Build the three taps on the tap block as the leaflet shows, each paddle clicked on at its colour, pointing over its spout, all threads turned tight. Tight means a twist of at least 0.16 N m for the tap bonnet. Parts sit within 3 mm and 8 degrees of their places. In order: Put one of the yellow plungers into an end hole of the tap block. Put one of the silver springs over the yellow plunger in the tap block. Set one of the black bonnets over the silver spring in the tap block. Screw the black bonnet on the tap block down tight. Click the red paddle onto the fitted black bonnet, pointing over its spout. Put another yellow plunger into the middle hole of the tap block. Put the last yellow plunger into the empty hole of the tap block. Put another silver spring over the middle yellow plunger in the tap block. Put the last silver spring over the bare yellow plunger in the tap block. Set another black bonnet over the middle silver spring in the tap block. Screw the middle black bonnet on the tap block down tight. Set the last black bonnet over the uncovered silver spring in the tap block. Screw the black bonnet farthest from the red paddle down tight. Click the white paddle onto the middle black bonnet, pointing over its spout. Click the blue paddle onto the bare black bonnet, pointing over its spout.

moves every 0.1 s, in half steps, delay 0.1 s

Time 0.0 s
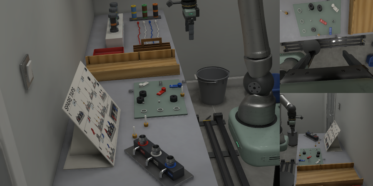C528 R547656681500600500498500600110e591584603

hold
B500495500
B500484500
B500469500
B500456500
B500448500
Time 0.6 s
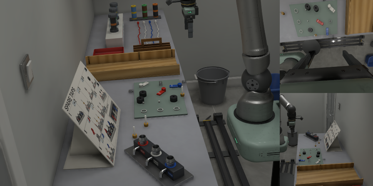C528 R547656690500600500498500600110e591584610

B501445500
B501448500
B500455500
B500467500
B500482500
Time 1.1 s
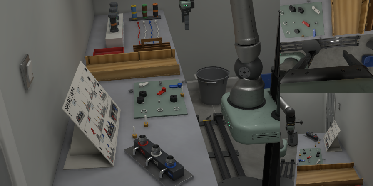C528 R546656719500600500498500600110e590584639

hold
hold
hold
hold
hold
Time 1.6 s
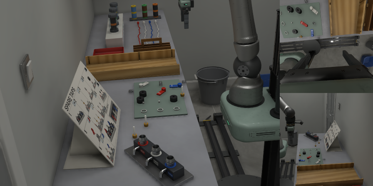C528 R546656721500600500498500600110e590584643

R497512486500500500460
R494526471500500500460
R489546447500498500460
R485564426500498500460
R484572413500498500462
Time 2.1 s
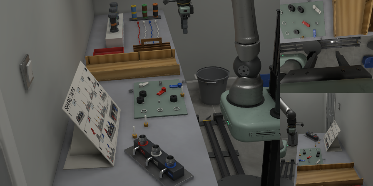C528 R544664712500600500497500600048e593583641

R483576409500498500500
R481578408500498500500
R483578409500498500500
R483576409
R482576412498498500500
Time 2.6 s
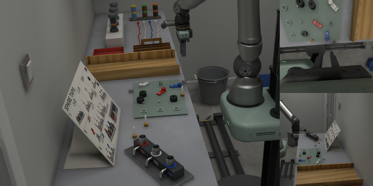C528 R540686687500600501495499600024e599582635

R483572418498496500500
R487566429
R490558443
R492548459
R495534476
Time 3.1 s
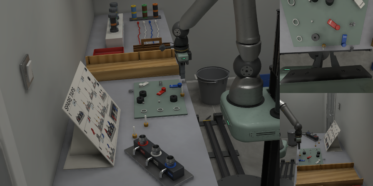C528 R536704667500600500493500600024e593583635

R498524490
R500512498
R500504500
hold
hold
R500514500
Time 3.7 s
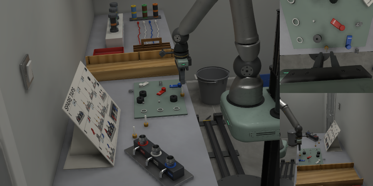C528 R535709665500600500493500600024e589583636

R500526500
R500536500
R502540502
R500532502
R500520500
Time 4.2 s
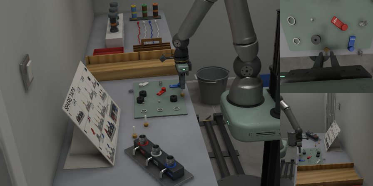C528 R535716665500600500493500600024e582585638

hold
R500502500
R500500500500500500476
hold
hold
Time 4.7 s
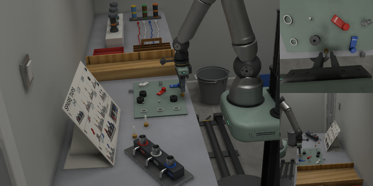C528 R535719665500600500494500600013e579585639

hold
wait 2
R500482498
R496462489
R481456455
R461460418
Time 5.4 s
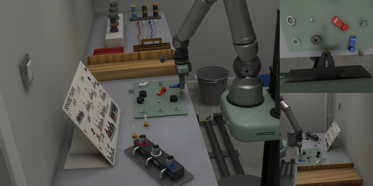C528 R535715664500600500494500600007e583584638

R452468396
R450476388
R450480386
R450480384
R448480384
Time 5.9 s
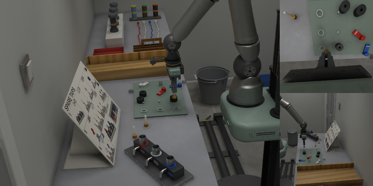C528 R523706636500600501494500600007e586583631

R448482386
R450482386
R450480386
R448480386
R448480386
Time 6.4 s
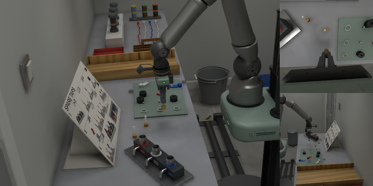C528 R509701604500600500494500600007e576586624

R450480386
R450480386
R451482392
R452484397
R461488410
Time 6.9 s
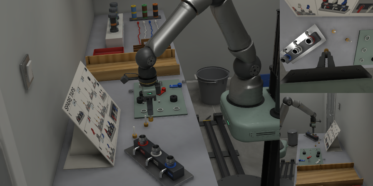C528 R495695572500600500494500600007e562593613

R469494431
R481502457
R490508480
R496508493
R498508498
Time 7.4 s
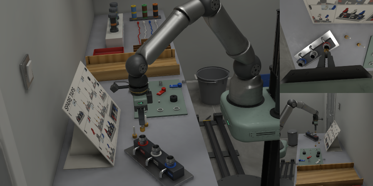C528 R487694556500600500494500600007e554599605

hold
R500504502
hold
R500502500
hold
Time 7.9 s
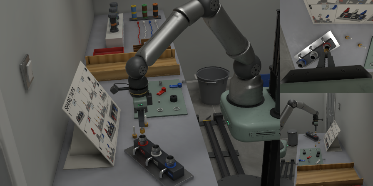C528 R487696556500600500494500600007e554600604

hold
hold
R500508502
R499518504
R499528504
R498534502
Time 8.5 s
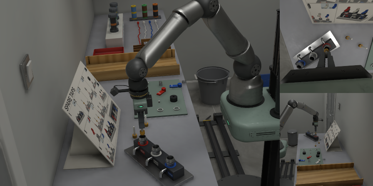C528 R487699556500600500494500600007e553600604

R500536502
R500536500
R500530500
R500518500
R502508500
